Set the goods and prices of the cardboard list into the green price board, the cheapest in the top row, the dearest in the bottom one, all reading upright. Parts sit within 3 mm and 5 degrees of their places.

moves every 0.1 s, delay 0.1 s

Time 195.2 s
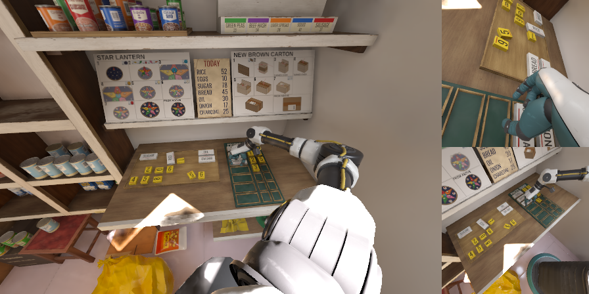C540 R518648391498600496403499525024t515520624i515573625m507544574r490540566l479540558e581576322 E455540

R440496498499520501500
R440496498499520501500l501499501
R441497499499520501500
R441498499499520501500
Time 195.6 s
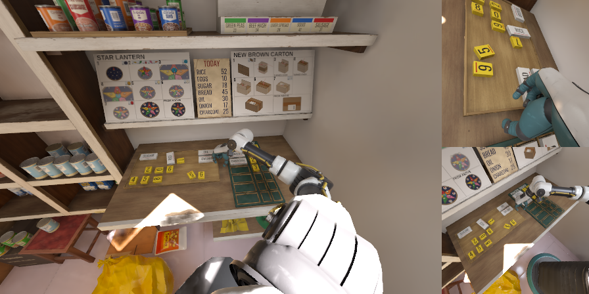C540 R495647391495600495413498549024t515520624i515573625m507544574r490540566l479539560e569599319 E455540

R441498499499520501500
R442499498499520501500
R441500498499519501500
R442501498499519501500
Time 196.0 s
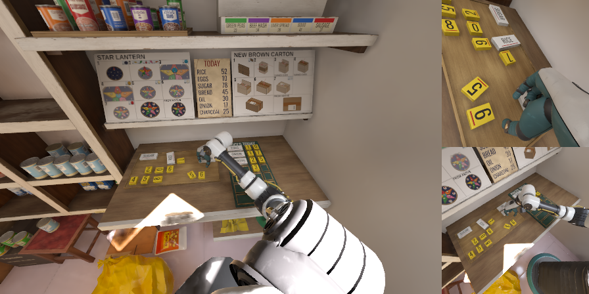C540 R473647390492599494429498570024t515520624i515573625m507544574r490540566l479539560e543618314 E455540

R442500498499519501500
R442501497499520501500
R442501497499520501500
R442501497500520501500
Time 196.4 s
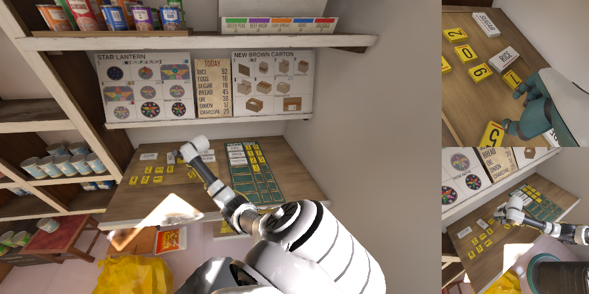C540 R451648390488599494449499586024t515520624i515573625m507544574r490540566l479539560e514623308 E455540

R443501498500519502500
R443502497500519502500
R443503497500519502500
R447502497500518501500
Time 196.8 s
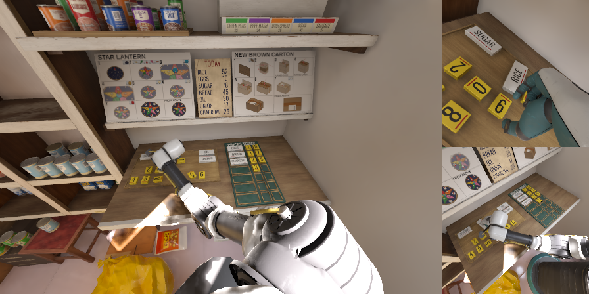C540 R428649390485599496472499596024t515520624i515573625m507544574r490540566l479539560e491617304 E455540

R455501497501515501500
R469499498501510501500
R485500498501505501500
hold
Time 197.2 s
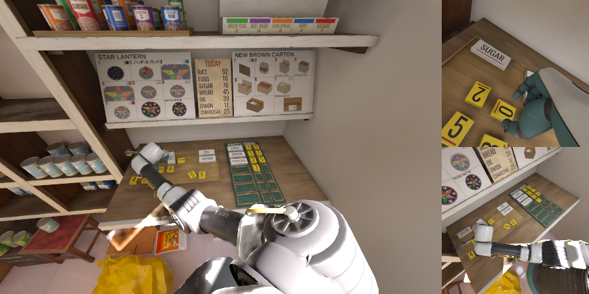C540 R413650389483599499489499599024t515520624i515573625m507544574r490540566l479539560e476606303 E455540

hold
hold
hold
R500498498
R500501499t500499500i500502500
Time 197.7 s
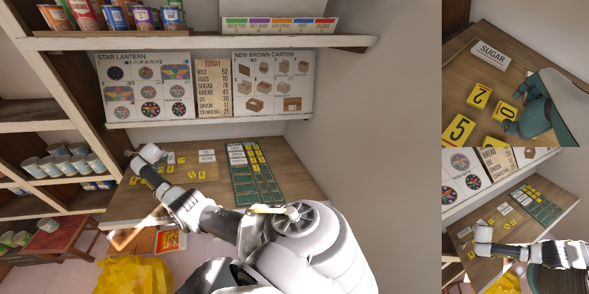C540 R412650389483599500490498599024t515520624i515573625m507544574r490540566l479539560e475605303 E455540

R500507499500501500500
R500511500t500499500
R500512499
R500510499
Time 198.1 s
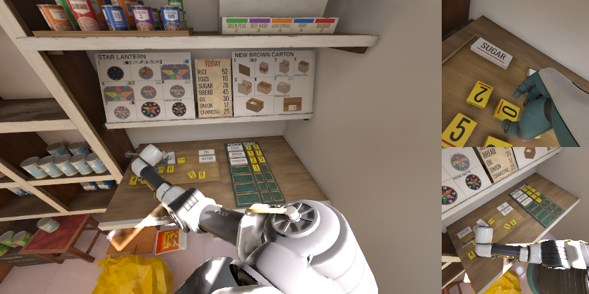C540 R412653390483599500491499600025t515519624i515575626m507544574r490540566l479539560e475605303 E455540

R500510499
R500508499
R500506499
R500503498
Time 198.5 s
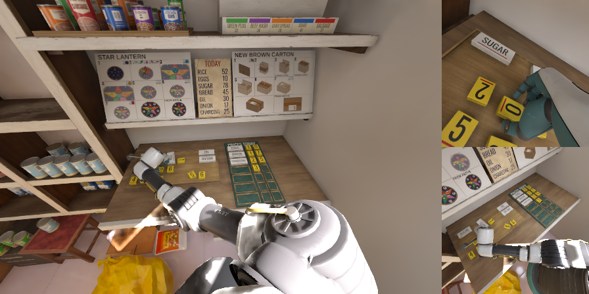C540 R412658390483599500491499600026t515519624i515575626m507544574r490540566l479539560e475605304 E455540

hold
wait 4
R501498499
hold
hold
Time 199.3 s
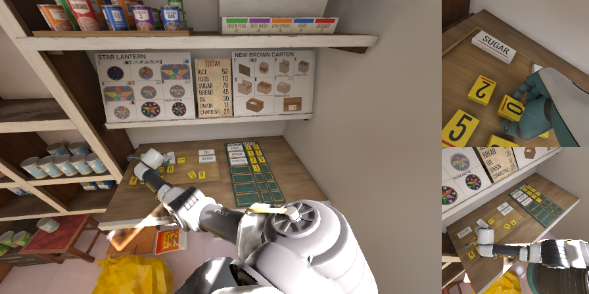C540 R412658390483599500491498600026t515519624i515575626m507544574r490540566l479539560e475605304 E455540

Rt500506500i500495500
hold
Rt500505500i500495500
Rt500501500i500498500
Rt500505499i500494499r500500499l500500499
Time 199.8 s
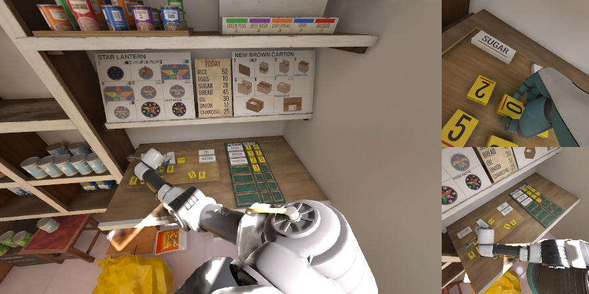C540 R413658390483599500491498600019t515524625i515571626m507544574r490540566l479539560e475605304 E455540

Rt501509498i501490498m500500497r500500497l500500497
Rt501511497i501489497l501500497
Rm500500497r500500497l501501497
R500496499t501512497i502488497m500500497r500500497l501501497
R500492499m500500497r500500497
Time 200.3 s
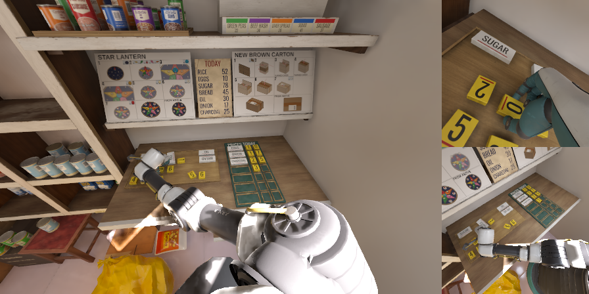C540 R413658390483599500491498600016t515525624i515569625m507544570r490540563l479539556e475605304 E455540

R500486499m500500497r500500497l500500498
R500482498
R508481498500498500500i501489498m500500497r500501497l500500498
R522482497500493500500
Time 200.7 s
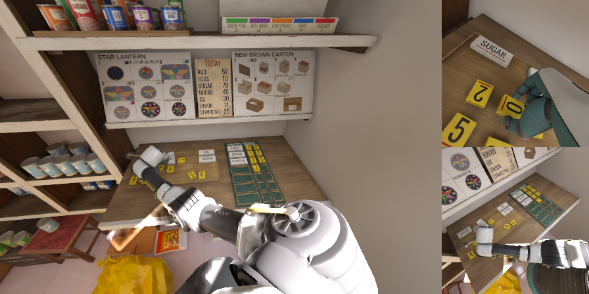C540 R413654390483598500491498600016t515525624i516569625m507544567r490540559l479540554e475605304 E455540

R538486497500487500500m500500497l500501498
R549490496500482500500t501511498i501488497m500501498r500501498
R556495497500480500500
R557497496500479500500
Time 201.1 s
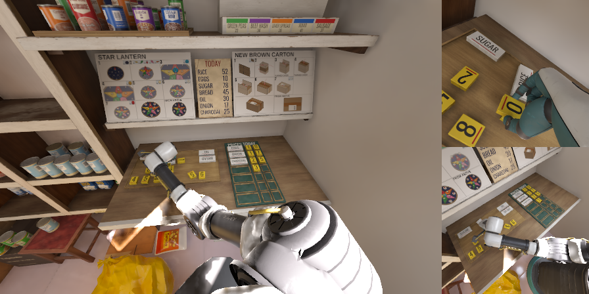C540 R427650389483599497473498596017t515525624i515569625m507544563r490541557l478541551e486615302 E455540

R557498496500478500500r499502499l500501500
R556498496500478500500
R556498496500479500500
R557498496500479501500
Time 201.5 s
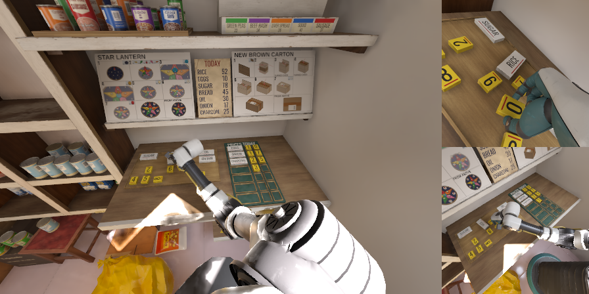C540 R449650388485599493448498585017t515525624i515569625m507545563r490543556l478542551e508624305 E455540

R557498496500479501500
R557498496500479500500
R556498496499479500500
R557498496499479500500
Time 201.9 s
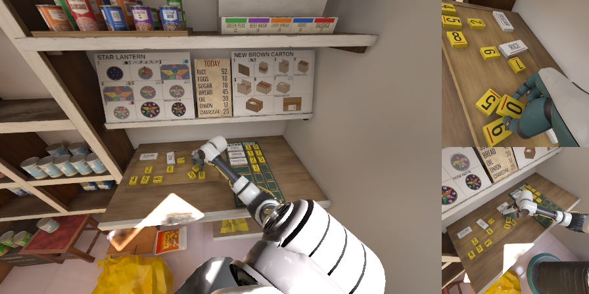C540 R470650386487599490426497567017t515525624i515569625m507545563r490543556l478542551e536622311 E455540

R557498496499479501500
R557498496500479501500
R556498496500480500500
R556498496499480500500
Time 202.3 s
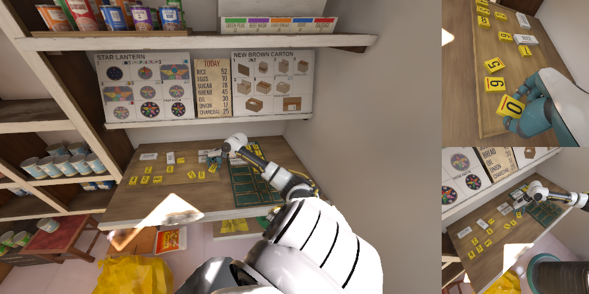C540 R491650385490599486410497544017t515525624i515569625m507545563r490543556l478542551e563606317 E455540

R557498497499480500500
R557498497499479501500
R556498497500479501500
R556498496499479500500
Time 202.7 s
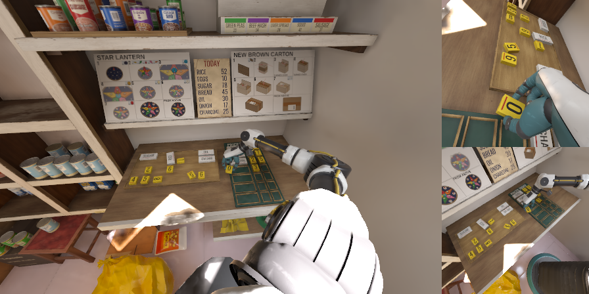C540 R513650383494598484402497519017t515525624i515569625m507545563r490543556l478542551e577586321 E455540

R556498495500479500500
R555498495499479500500
R551498495500481500500
R543498495499483500500
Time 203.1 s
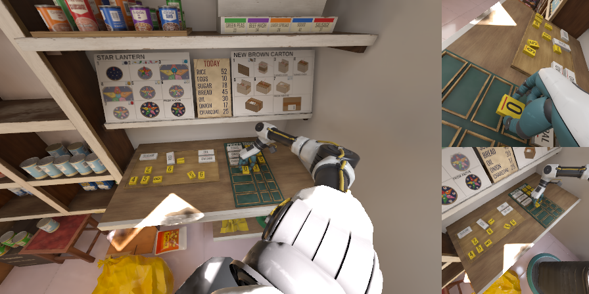C540 R535649382499599483400497492017t515525624i515569625m507545563r490543556l478542551e579578323 E455540

R530498495500488500500
R514498496
R504499497500498499500
hold
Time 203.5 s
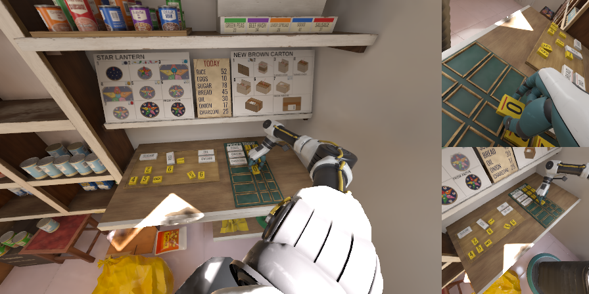C540 R545649381500599483402497478017t515525624i515569625m507545563r490543556l478542551e578578323 E455540

hold
B501499499
B507495492
B518488480
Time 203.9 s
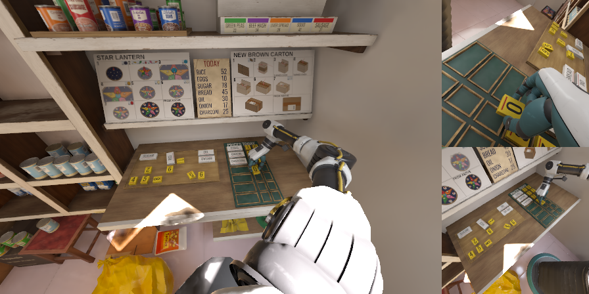C540 R545650382501598483403497478017t515525624i515569625m507545563r490543556l478542551e578579324 E455540

B528480468
R498501504499500500500 B533476462
B532477464
B524483473
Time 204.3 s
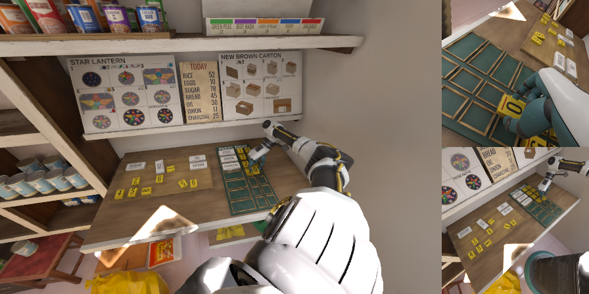C540 R545650382501598482402497478017t515525624i515569625m507545563r490543556l478542551e576580323 E455540

B512492487
hold
hold
hold
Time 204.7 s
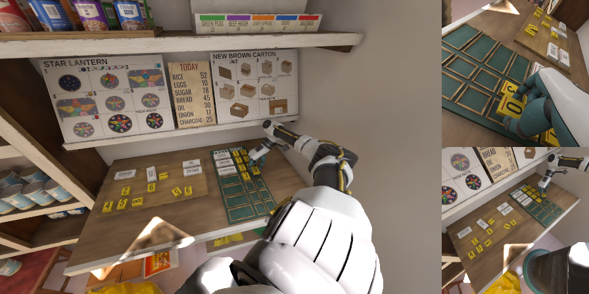C540 R545650380501598482403497478017t515525624i515569625m507545563r490543556l478542551e578578322 E455540

hold
hold
hold
hold
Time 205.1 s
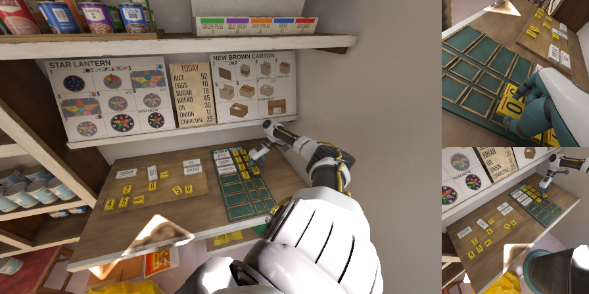C540 R545650382501598482403497478017t515525624i515569625m507545563r490543556l478542551e577579324 E455540

hold
hold
hold
R500502498
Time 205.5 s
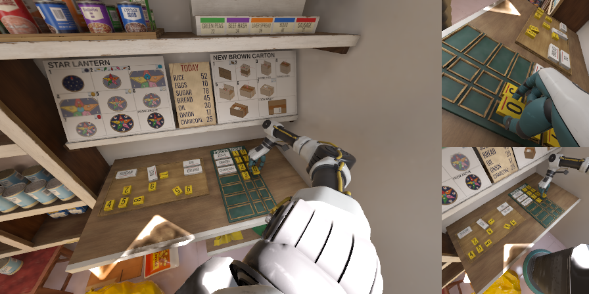C540 R545650381501598482403497478017t515525624i515569625m507545563r490543556l478542551e578579324 E455540

R501507498501500499500
R500510498
R500510498
R499510498
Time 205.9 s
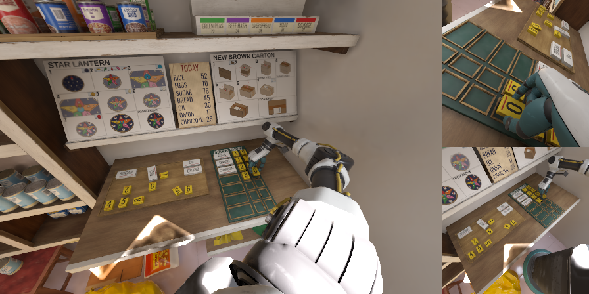C540 R546653381502599483403498478017t515525624i515569625m507545563r490543556l478542551e577581323 E455540

R499509498
R499507498
R499504498
R499502498
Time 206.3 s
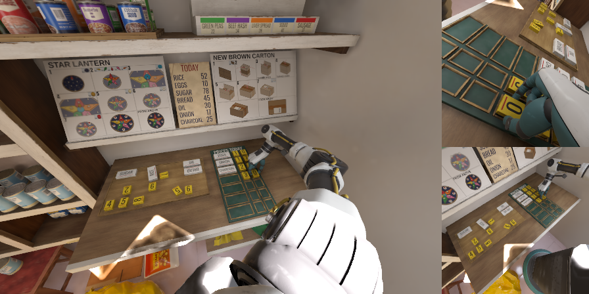C540 R546657381502598483403498478017t515525624i515569625m507545563r490543556l478542551e575585323 E455540

hold
hold
R499498498
hold
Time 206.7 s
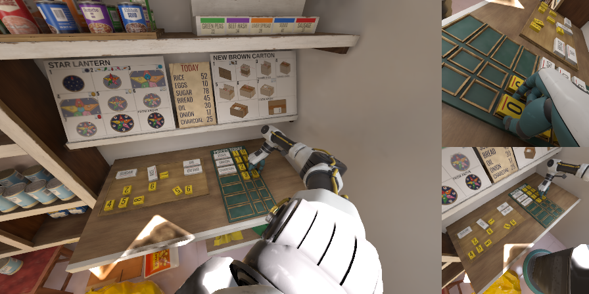C540 R546657381502599483403498478017t515525624i515569625m507545563r490543556l478542551e575586323 E455540

hold
hold
R499498498
hold
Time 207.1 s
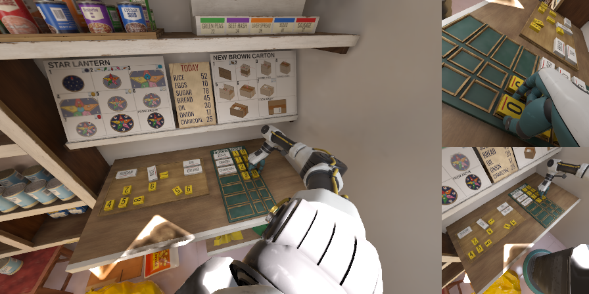C540 R546657381502599483403498478017t515525624i515569625m507545563r490543556l478542551e575586323 E455540

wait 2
Rt500511498i501490498m500500499
Rt500505499i501495499
Rt500499500i500501500m500500501
Rt500498500i500502500m500500501
Rt500497500i500503500
hold
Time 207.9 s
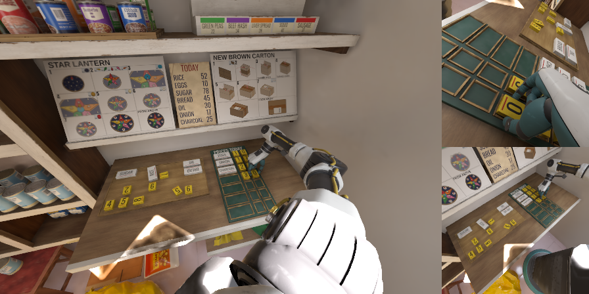C540 R546657381502599483403498478020t515523624i515571625m507545563r490543556l478542551e575585323 E455540

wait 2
Rt500499500r500500501
R499496498m500499505r500499502l500500503
R499492499m500498507r500498506l500499504
R500487499i500501500m500499507r500499504l501497504
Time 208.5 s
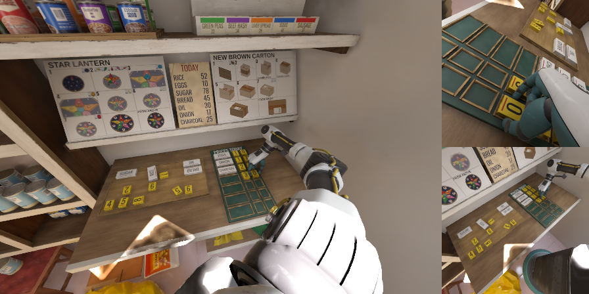C540 R545657381502599483403498478023t515521624i515573625m507544565r490543557l478542552e575585323 E455540

R500483499m500500505r501497504l501498504
R493482499500503500500m500501504r500498504l501499504
R483484501501509500500r500499503
R471488503502515500500
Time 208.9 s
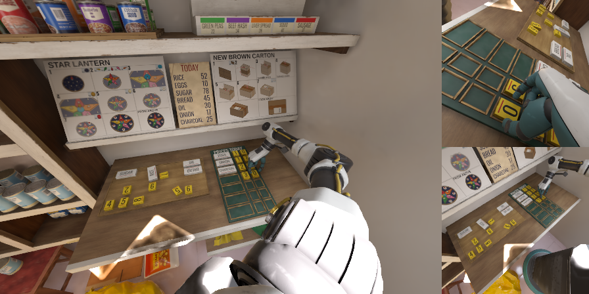C540 R545652382502599483402498479023t515521624i515574625m507543573r490539563l479539558e577581323 E455540

R464490504502519500500r500501501l500500501
R459492505502520500500r500501501
R459493505502521500500r500501501
R458495506503521500500r500500501
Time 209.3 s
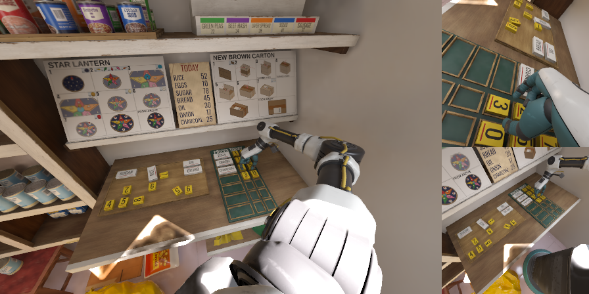C540 R533648384499599485400499500023t515521624i515574625m507544574r490540565l478539559e581573323 E455540

R459495506503521500500
R458496506503521500500
R458497505503521500500
R458497506503521500500
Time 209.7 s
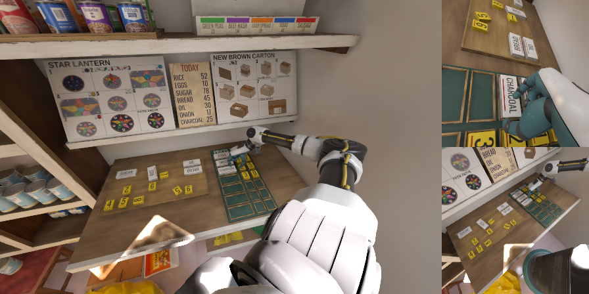C540 R517647387496599489404499528023t515521624i515574625m507544574r490540566l478539560e581573323 E455540

R458498506503521499500
R457498507502522499500
R457499507502522499500
R457499507503522499500
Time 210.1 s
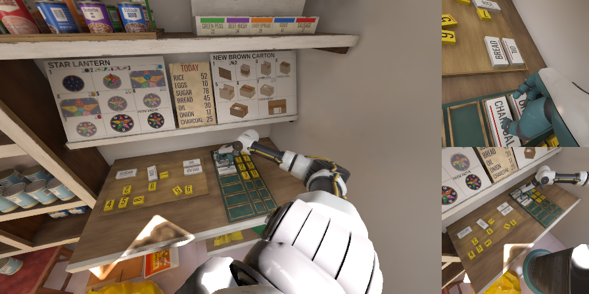C540 R501647389494600493415498553023t515521624i515574625m507544574r490540566l478539560e575593318 E455540

R458500507503521498500
R458501506502521498500
R459501506502521497500
R459502506502522497500
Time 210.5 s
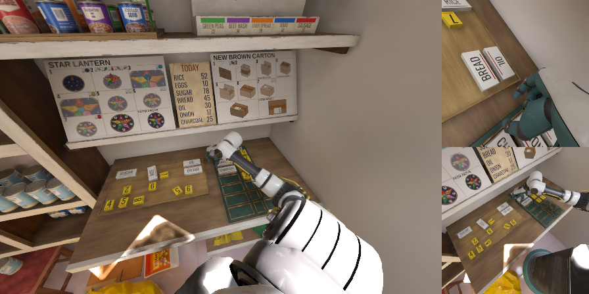C540 R486647392494600497433498574023t515521624i515574625m507544574r490540566l478539560e553615314 E455540

R459502507502521497500
R459503507501521497500
R459504506501521497500
R462504505501519497500
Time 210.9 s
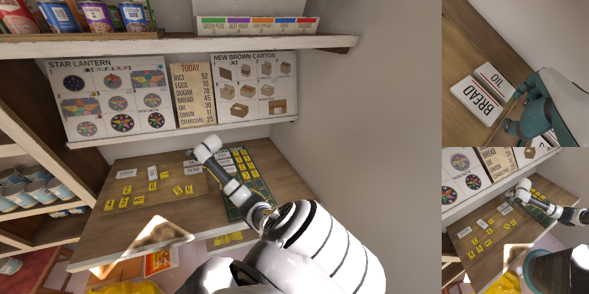C540 R470648396496600500456498590023t515521624i515574625m507544574r490540566l478539560e525624309 E455540

R468503504501516497500
R480501503501511498500
R491499500
R499499499
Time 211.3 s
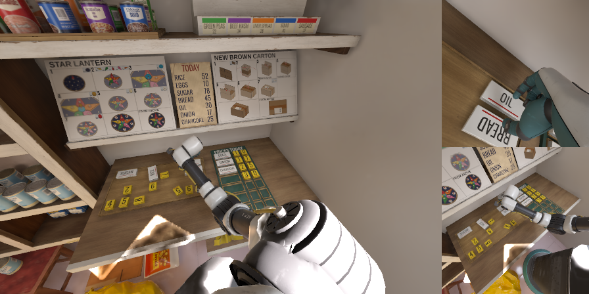C540 R458650398499600501477499597023t515521624i515574625m507544574r490540566l478539560e505621307 E455540

hold
hold
R499502504t501496500i500504500
R497505509501499500500
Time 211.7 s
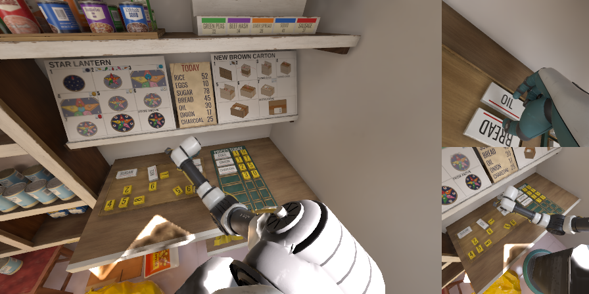C540 R457650398499600502478498598023t515521624i515574625m507544574r490540566l478539560e504621307 E455540

R497506513
R498506511t500498500
R499507507
R499508502
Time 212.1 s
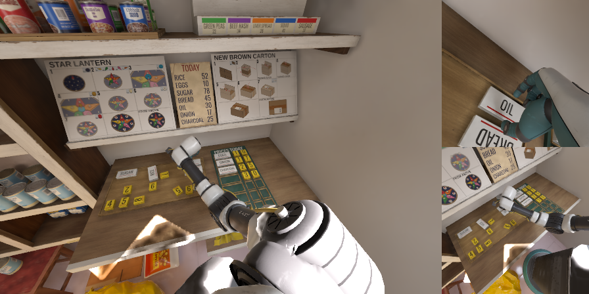C540 R457652402500600502477498597029t515517624i515578625m507544574r490540566l478539560e503619309 E455540

R500508499
R500508498
R500506498
R500504498
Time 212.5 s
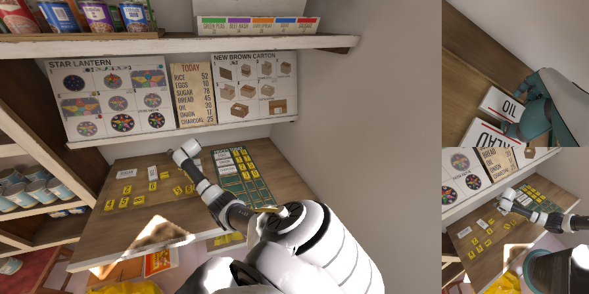C540 R456656403499600502477498597030t515516624i515578625m507544574r490540566l478539560e503619310 E455540

R500502496
R501502495
R500500496
R500500498
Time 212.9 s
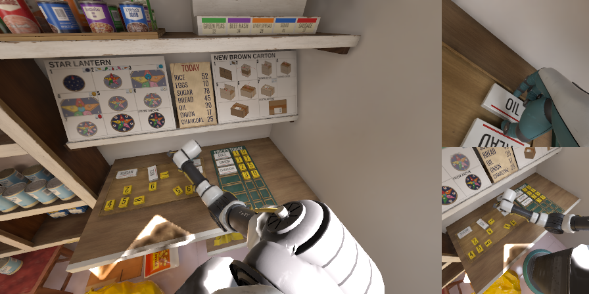C540 R456658403499600502477498597029t515517624i515578625m507544574r490540566l478539560e503620309 E455540

R500500498
hold
Rt499498500
R500498499
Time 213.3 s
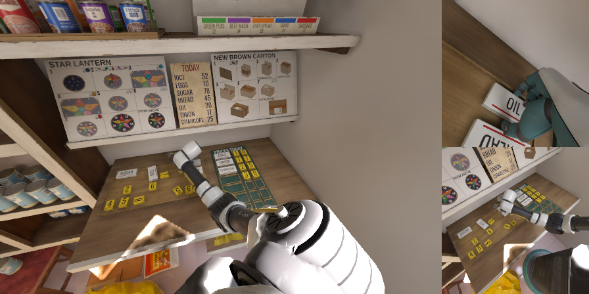C540 R456659402499600502477498597029t515517624i515578625m507544574r490540566l478539560e503620309 E455540

hold
hold
Rt500501500
Rt501505500i500495500
hold
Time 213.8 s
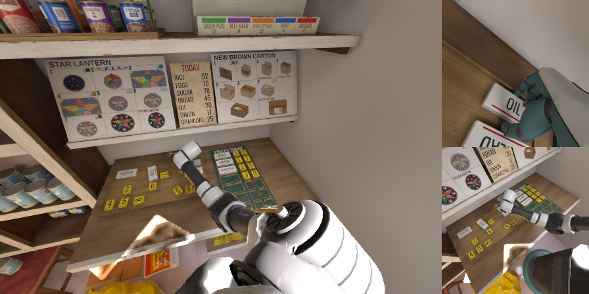C540 R456659402499600502477498597030t515516624i515578625m507544574r490540566l478539560e503620309 E455540

Rt500505500i500495500
Rt500502500i500497500
Rt500507499i501493499m500500498r500501498l501500498
Rt500511498i501489498m500500497r500500497
R500496499t501511498m500500497r500500497l501500497
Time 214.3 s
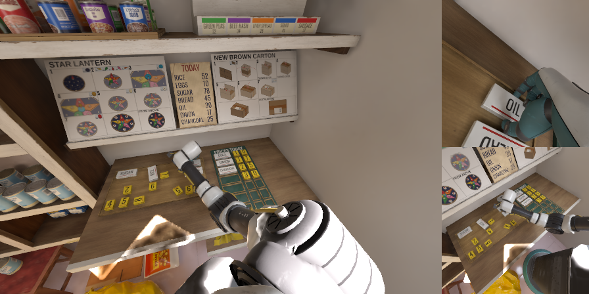C540 R456659402499600502477498597025t515519624i515574626m507544574r490540565l479539559e503620309 E455540

R500491498t501512498i501488498m500500497r500500497
R500486498m500500497r500500497l501500497
R500482498m500500497r500500497
R503480495m500500497r500500497l500500498
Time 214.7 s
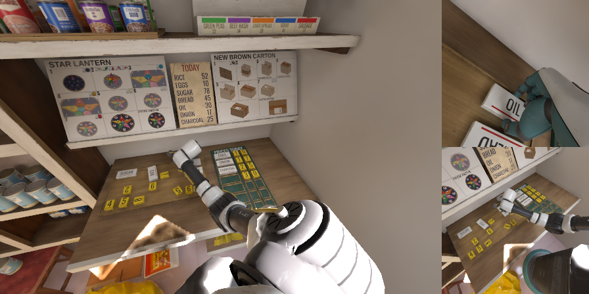C540 R456656402499600502477498597024t515520624i515574625m507544569r490540561l479539556e503620309 E455540

R509479488m500500497r500501497l500500498
R521484481
R535491478m500500497r499501498l500501498
R546496476
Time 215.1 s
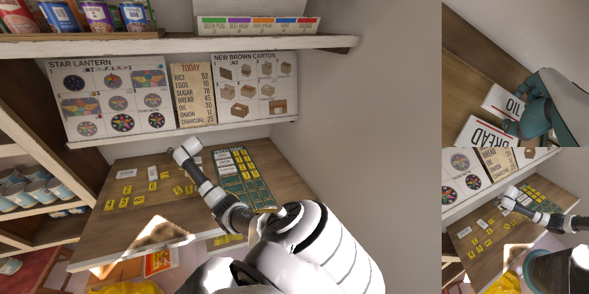C540 R460650399499600503477497597024t515520624i515574625m507544566r491541558l479539553e507622307 E455540

R550498476
R550498476m500501499r500501499l500501499
R549499476
R549499475
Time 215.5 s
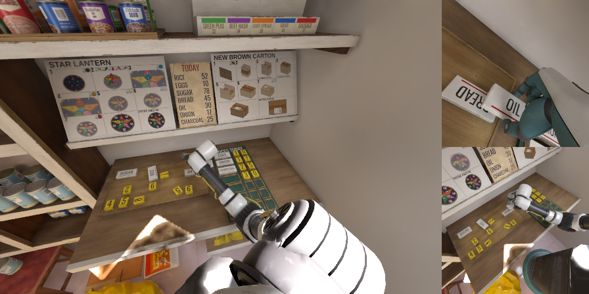C540 R477649390499600503477497597024t515520624i515574625m507544563r490541557l478540552e528627303 E455540

R549498475r500502499l500501500
R548498476
R545498478
R541499481
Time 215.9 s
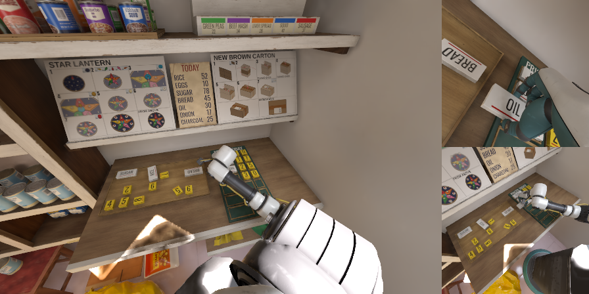C540 R496649381499600503477497597025t515520624i515574625m507545563r490543556l478542551e557622300 E455540

R530498485
R523498489500500499500
R516498491
R508499494
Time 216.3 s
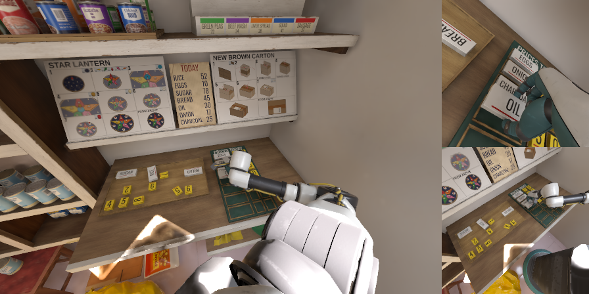C540 R509649375499600503477497597025t515520624i515574625m507545563r490543556l478542551e583599305 E455540

R501499497499500500500
hold
hold
hold
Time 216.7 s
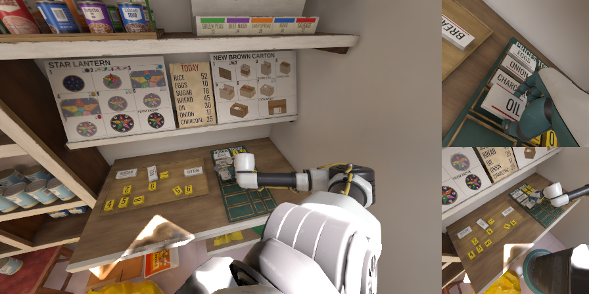C540 R512649374500600503477497597025t515520624i515574625m507545563r490543556l478542551e588584311 E455540

hold
R499504501
R496510501500499500500
R495514500
